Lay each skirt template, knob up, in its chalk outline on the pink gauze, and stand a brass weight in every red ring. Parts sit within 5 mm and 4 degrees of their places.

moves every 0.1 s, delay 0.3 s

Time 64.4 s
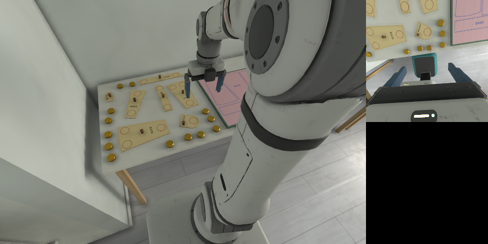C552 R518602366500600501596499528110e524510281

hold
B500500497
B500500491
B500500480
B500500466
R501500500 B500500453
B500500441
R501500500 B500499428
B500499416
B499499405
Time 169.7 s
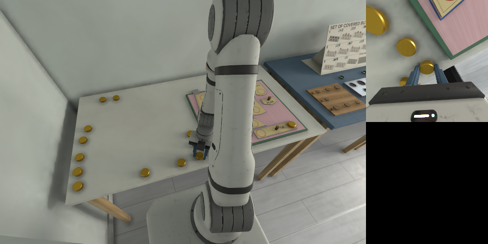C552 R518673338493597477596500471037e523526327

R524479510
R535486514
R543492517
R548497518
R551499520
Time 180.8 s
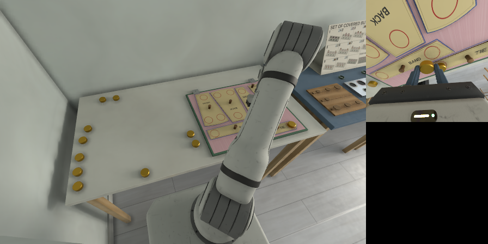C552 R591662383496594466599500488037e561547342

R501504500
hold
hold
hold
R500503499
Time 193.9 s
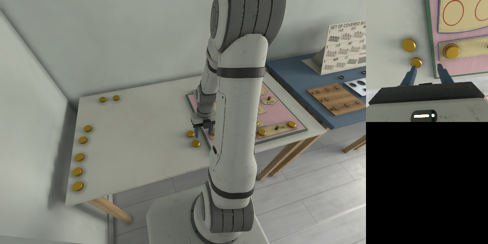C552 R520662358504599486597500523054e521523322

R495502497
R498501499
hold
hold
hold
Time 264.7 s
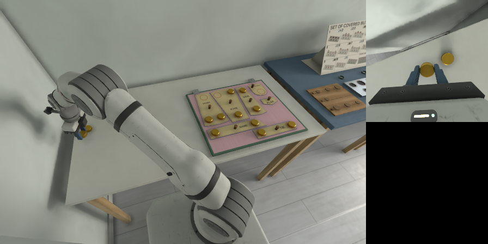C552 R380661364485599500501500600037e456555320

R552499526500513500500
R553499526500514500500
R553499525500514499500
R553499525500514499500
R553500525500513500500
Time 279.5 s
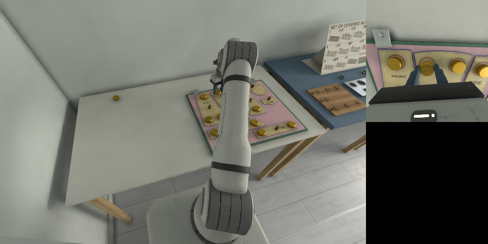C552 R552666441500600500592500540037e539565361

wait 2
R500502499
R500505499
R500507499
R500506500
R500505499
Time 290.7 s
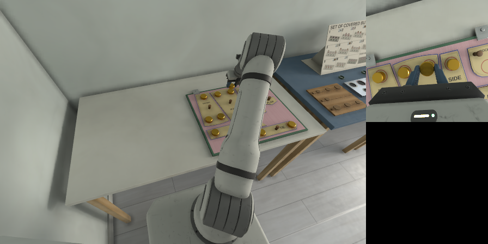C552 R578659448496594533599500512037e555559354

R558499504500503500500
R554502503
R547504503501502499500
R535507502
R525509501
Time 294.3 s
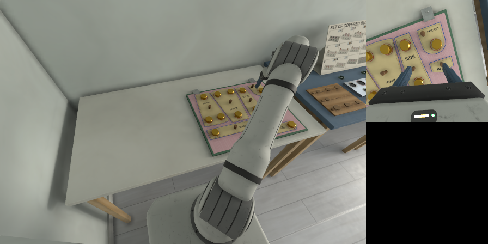C552 R611646428499598517600500505080e567554345

R483486469492500500500
R488491477494500500500
R491494486495500500500
R496497493
hold
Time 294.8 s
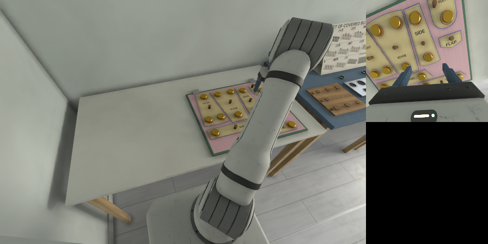C551 R601637411500600503600500505080e560541336

hold
hold
hold
hold
hold
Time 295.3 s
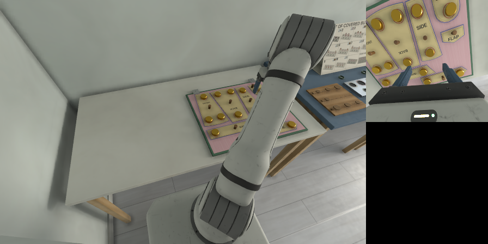C552 R600637409500600500600500505080e559540336

hold
hold
hold
hold
hold
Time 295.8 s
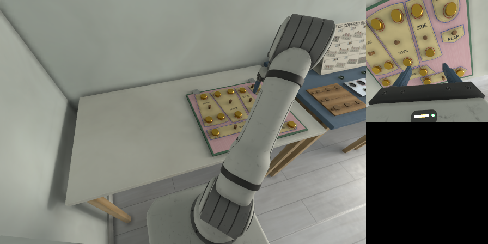C552 R600637409500600500600500505080e559540336

done
